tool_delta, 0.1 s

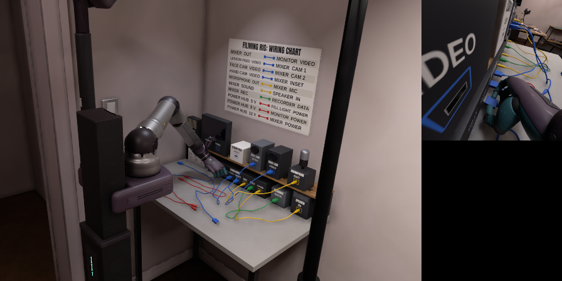R 99 834 1734, 32 90 30, 68 0 -74, 6, tips 20 32 107, 18 62 108, 6 45 63, -10 42 56, -21 39 54. Base. Camera 858, 2 34 94, 100 -5 0

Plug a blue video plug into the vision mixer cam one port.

R512499502497505508494t501527481i506472479m500500500r500500500l501500501 B500500500
